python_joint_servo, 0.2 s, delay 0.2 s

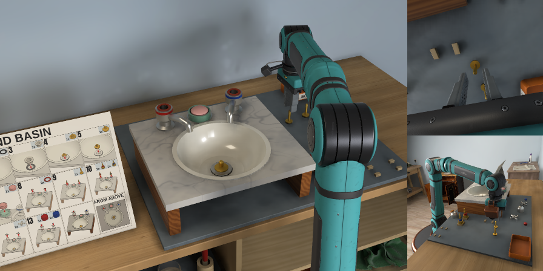R joints 14 10 90 0 80 70, 741 -170 78, 0 0 -100, 99 11 0, 28. Camera -496 402 924, 79 -18 -58, -25 -97 -3
arm.servo_j([0.244, 0.178, 1.569, -0.004, 1.392, 1.216])
arm.gripper.move(0.028)

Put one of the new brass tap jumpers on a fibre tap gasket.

arm.servo_j([0.244, 0.179, 1.605, -0.001, 1.349, 1.214])
